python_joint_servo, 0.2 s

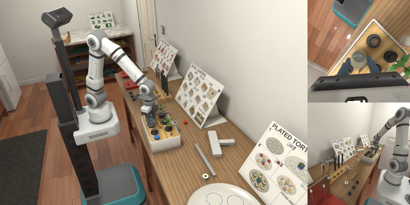R joints 46 13 124 0 43 3, 341 -297 118, 0 -1 -100, 75 66 -1, 50. Torso joints 511. Base. Camera 87 -1404 920, 21 83 -51, 95 -30 -10
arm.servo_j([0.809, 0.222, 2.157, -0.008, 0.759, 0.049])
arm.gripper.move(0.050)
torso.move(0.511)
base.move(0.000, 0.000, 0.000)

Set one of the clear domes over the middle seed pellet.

arm.servo_j([0.807, 0.229, 2.162, -0.007, 0.747, 0.051])
arm.gripper.move(0.045)
